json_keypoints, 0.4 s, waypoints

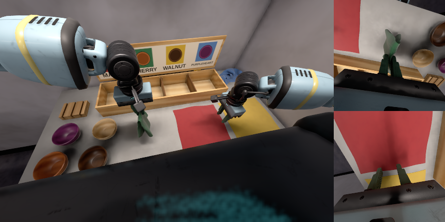R 379 -345 75, -1 -1 -100, 100 0 -1, 40. L 407 39 193, 0 0 -100, 0 100 0, 8. Base. Head -11 55. Camera 146 -14 551, 56 -11 -82, -20 -98 0
{"right": {"points": [380.2, -344.0, 195.1, 349.6, -344.8, 75.3, 409.3, -345.0, 74.9]}, "left": {"points": [407.2, 38.6, 313.0, 406.9, 53.1, 193.0, 406.9, 25.0, 192.9]}, "base": [0.0, 0.0, 0.000], "head": [-0.201, 0.967]}

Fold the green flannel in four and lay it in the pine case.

{"right": {"points": [380.3, -344.1, 195.0, 349.7, -344.9, 75.2, 409.4, -345.1, 74.8]}, "left": {"points": [423.6, 38.4, 351.2, 423.3, 51.1, 231.3, 423.2, 27.1, 231.2]}, "base": [0.0, -0.1, 0.000]}
